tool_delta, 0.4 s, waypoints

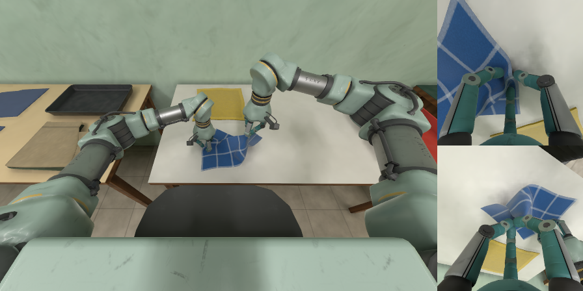R 130 440 381, 0 100 0, -100 0 8, 3, tips 0 -2 148, 13 7 142, -9 8 148. L -62 573 408, 0 100 0, -100 0 8, 28, tips 0 16 147, 20 -10 147, -25 -14 146. Base. Head 0 54. Camera 588, 0 82 58, 100 0 0

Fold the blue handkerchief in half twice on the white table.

R500500500500500500501t500510494i500500500m515489492 L499498503500500500491t500492499i493503500m499499500 B500500500
